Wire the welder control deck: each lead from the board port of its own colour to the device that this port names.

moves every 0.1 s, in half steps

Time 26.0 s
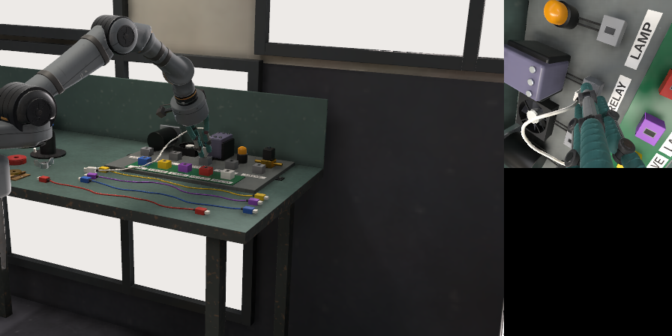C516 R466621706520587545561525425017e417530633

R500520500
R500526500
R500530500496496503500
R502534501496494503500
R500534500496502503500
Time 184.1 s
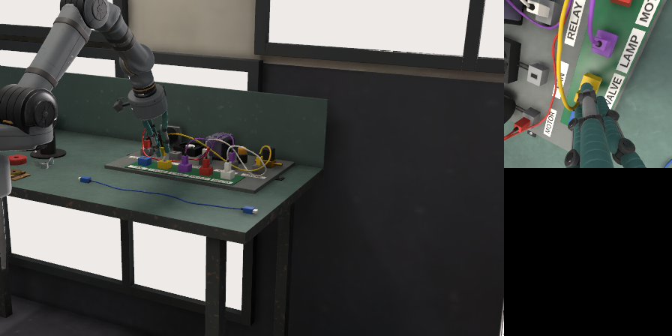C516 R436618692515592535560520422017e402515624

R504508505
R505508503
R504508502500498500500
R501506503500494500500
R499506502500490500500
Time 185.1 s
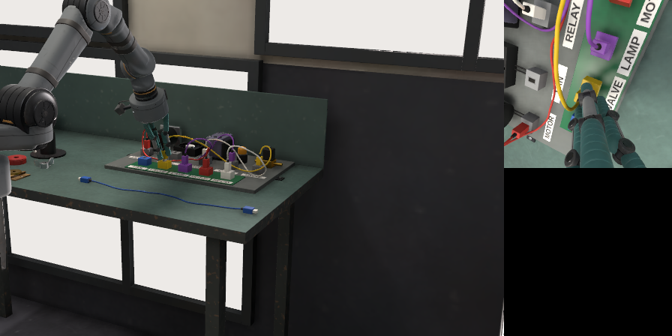C516 R436620692516592535558520421017e403516625

R501510503497502501500
R502512501499496502500
R500512500500492500500
R500512500
hold
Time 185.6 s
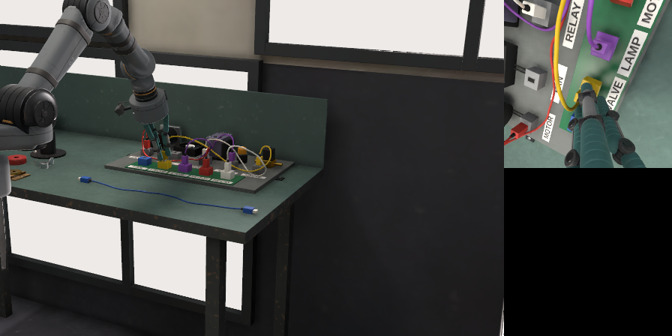C516 R437621692516592536560520422017e403517625

hold
R500518500
R500526500
R502530501497496501500
R502532501495494502500
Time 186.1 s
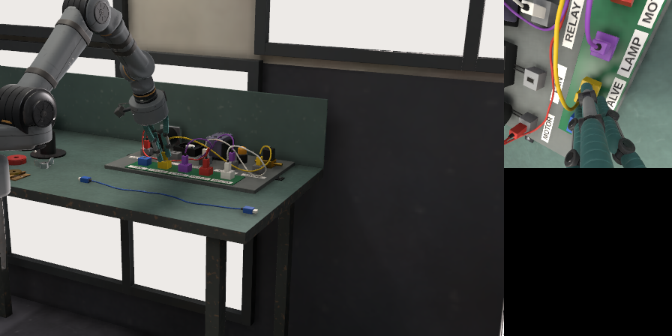C516 R437622692516592536561520423017e404517626

R501526503496502503500
R499526502496510503500
R501528503495502502500
R502528501495492502500
R502530501495496502500
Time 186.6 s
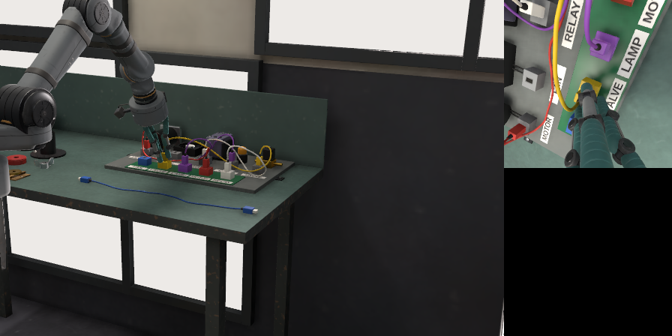C516 R437622692516592537561520424017e404518626

R502528501495506502500
R500518500
R500506500495502504500
R500500500
R500496500
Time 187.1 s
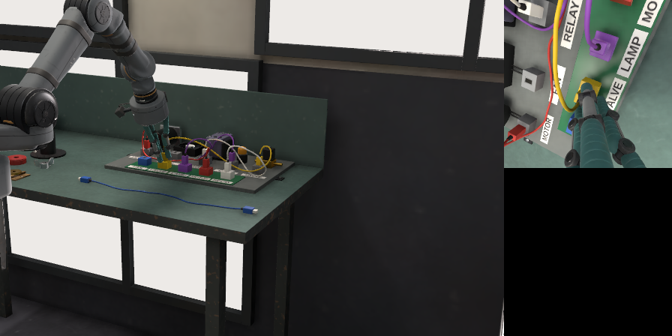C516 R436622692515592535560519422017e403517626

hold
hold
R500498500
R500500500500500500510
hold
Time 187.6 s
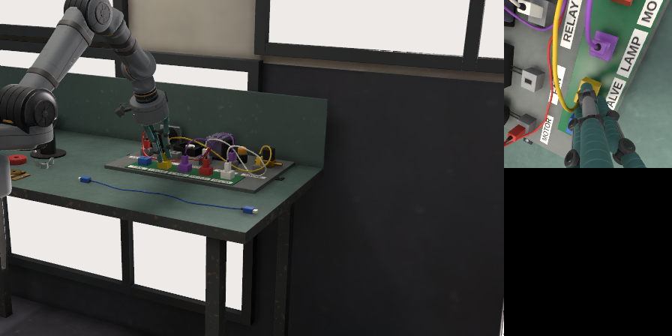C516 R437622692515593534559519422017e403517626

hold
hold
R499498497
R496482494
R495462488
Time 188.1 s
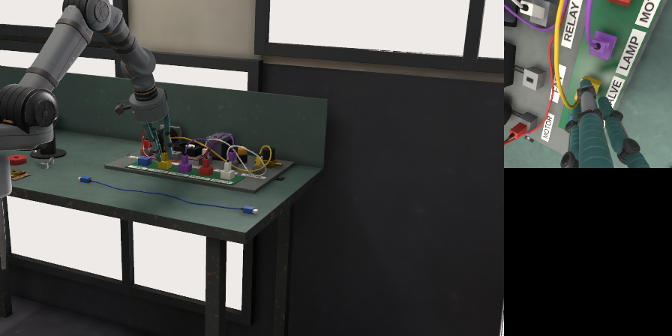C516 R436621692515593535559519422027e403516625

R492438480
R490420475
R490408470498498499500
R492406467497496496500
R502422465490488488500
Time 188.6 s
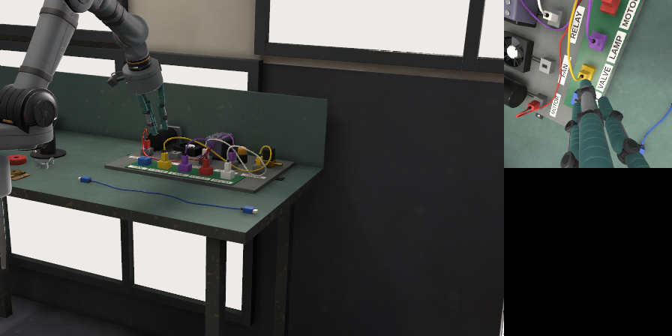C516 R434597684517592534562517423027e396505613

R512444463485482481500
R521464464481478477500
R530476459479478476500
R535488457479478476500
R537496458480478478500
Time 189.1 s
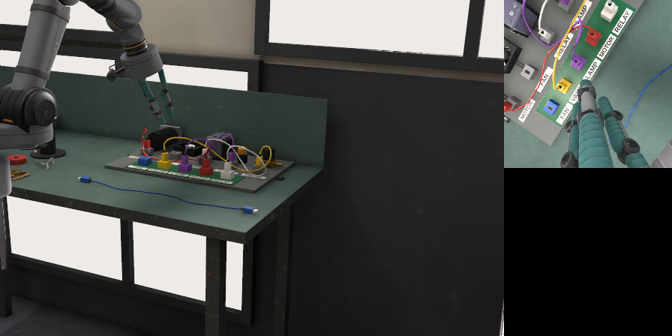C516 R441589673531592523577490437027e392501608

R539500459477478479500
R539500459477478479500e505504494
R538500461477480479500
R539500459476480481500
R539502459475480483500
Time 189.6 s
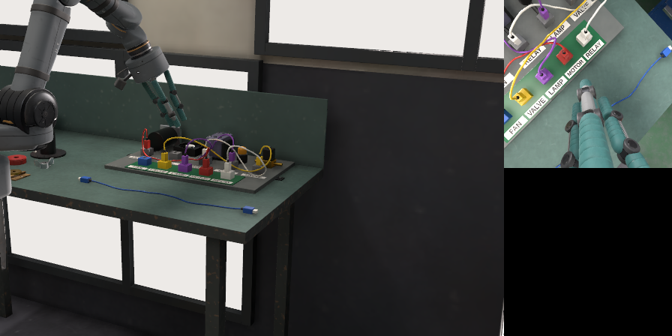C516 R451589662544589511584464459027e393502606

R539506459473480482500
R537510458473480482500
R536512460472480484500
R537516463472480485500
R537520463472482485500
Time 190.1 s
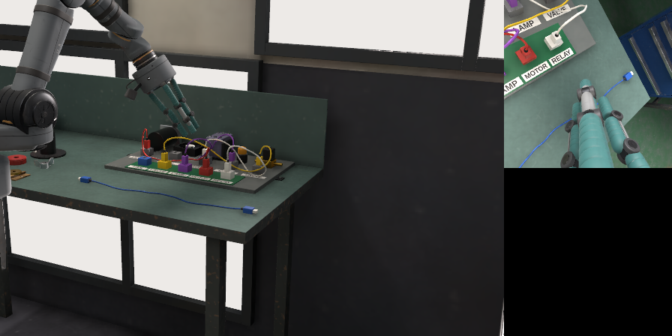C516 R462592651556583498582445488027e395503607

R534526464472482485500
R532528465471482487533
R531532466469482486500
R533534467468484488500
R532536469470484489500
